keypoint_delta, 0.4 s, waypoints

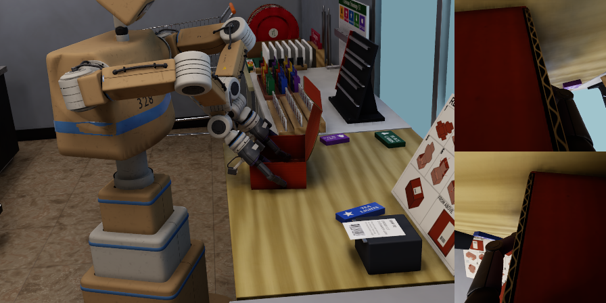R 110 645 1509, 70 69 -18, 15 11 98, 5, tips 0 -9 145, 0 13 145. L 146 647 1741, 69 72 4, 9 -13 99, 5, tips 0 8 146, 0 -14 146. Base. Camera 669, -2 34 94, 100 7 0

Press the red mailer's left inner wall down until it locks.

R497510499509491506507490496t500508497i500494498 L494514500511489493512488503t500493497i500509497 B500500500
